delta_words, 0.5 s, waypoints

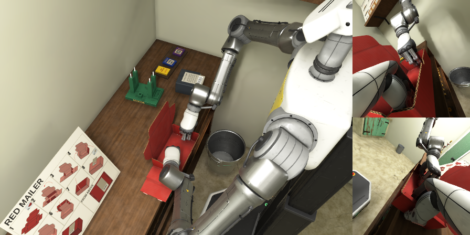R 85 1170 804, -6 100 4, -42 1 -91, 6, tips 16 34 134, 24 56 133, 6 56 132, -11 46 57. L 22 1180 686, 0 94 34, -2 34 -94, 0, tips 23 -48 87, 18 -55 135, 6 -47 80, -11 -43 71. Base. Camera 2014, 2 79 62, 100 -2 0

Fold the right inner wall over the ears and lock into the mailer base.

R right 2 down 18 near 1 tipnear 1 tipright 1 close 6t502518495i500501500m500500500r500500504 L down 13 away 1 tipnear 1t500500500i498489502r500500500 B500500500
